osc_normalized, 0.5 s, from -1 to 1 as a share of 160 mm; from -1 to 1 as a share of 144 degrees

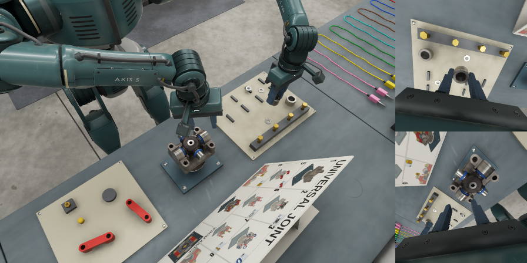R 471 44 171, 1 21 -98, -63 -76 -17, 45. L 489 324 90, 0 -9 -100, -1 -100 9, 34. Base. Camera 761 -211 716, -43 35 -83, 62 78 1

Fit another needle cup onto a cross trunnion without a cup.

[-0.043, -0.013, 0.148, 0.073, -0.104, 0.300, 0.18, -0.107, -0.635, 0.349, -0.110, 0.001, 0.000, 0.49, 0.000, 0.000, 0.000]
